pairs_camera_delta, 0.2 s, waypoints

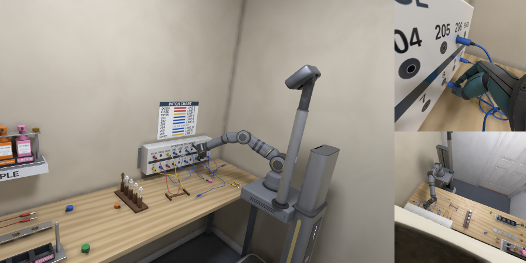R 12 217 1762, -47 63 62, 74 -10 67, 2, tips 13 29 104, 13 49 105, 6 38 53. Base. Camera 777, 11 -96 -26

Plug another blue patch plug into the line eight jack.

position x=-1 y=+0 z=+2 rotation rx=+0.0 ry=+0.0 rz=+0.0 grip=-1 thumb thumb_x=+0 thumb_y=-1 thumb_z=+0 index index_x=+0 index_y=+1 index_z=+0 middle middle_x=+0 middle_y=+0 middle_z=+0 | base forward=+0 left=+0 turn_left=+0.0
